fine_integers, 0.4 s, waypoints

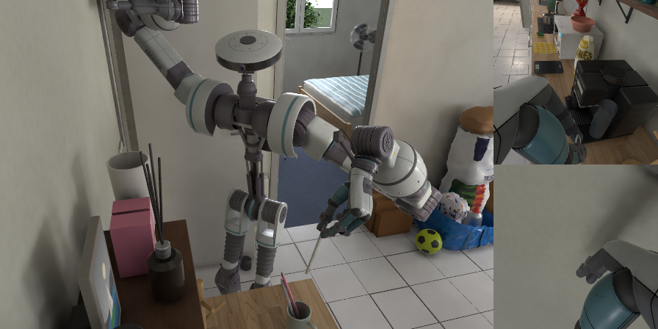R 411 -110 916, 79 60 11, 60 -80 3, 119, tips 21 -14 152, 30 130 154, 6 130 155. L 474 499 426, 35 -50 -79, -69 -71 14, 0, tips 23 -46 152, 25 -68 154, 8 -56 79. Camera 1200 708 997, -76 -45 -47, -52 86 0
41086,-11034,91624,-17351,-6083,-19512,11900,2128,-1355,15192,2995,12956,15361,574,13024,15452,47422,49912,42570,24992,-9495,7476,0,2282,-4584,15227,2497,-6836,15445,848,-5633,7881

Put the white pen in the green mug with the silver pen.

41128,-11079,91586,-17363,-6072,-19512,11900,2125,-1353,15192,2996,12954,15362,572,13023,15453,45861,49734,33483,25015,-9391,7124,0,2282,-5085,15127,2597,-6336,15245,849,-5633,7867
